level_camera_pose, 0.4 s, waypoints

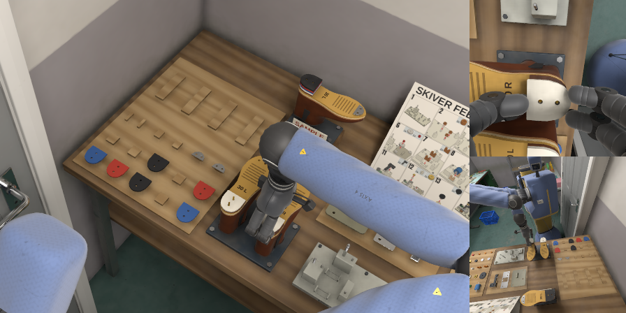R 183 1220 703, 0 100 1, -54 1 -84, 41, tips 0 -32 160, 15 31 160, -15 31 161. Base. Camera 1384, 6 81 59, 100 -8 0
R546805426500600501446501416041t500500500i500500500m500500500 B500500500

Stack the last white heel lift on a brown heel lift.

R546807426500600501446501416026t500509496i500493497m500492497
